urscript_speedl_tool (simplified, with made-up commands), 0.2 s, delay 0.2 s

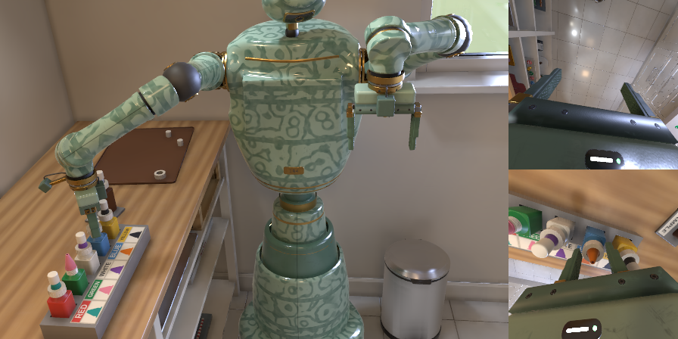R -440 747 1087, 0 100 -1, -39 1 92, 44. L 226 506 982, 0 100 0, 99 0 -12, 110. Base. Camera 1746, -3 49 87, 100 6 0

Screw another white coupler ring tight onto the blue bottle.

right: speedl(in_tool([0.000, 0.000, 0.000, 0.00, 0.00, 0.00]), a=5)
right: rq_move(190)
left: speedl(in_tool([0.000, 0.000, 0.000, 0.00, 0.00, 0.00]), a=5)
left: rq_move(0)
set_base([0.000, 0.000, 0.00])
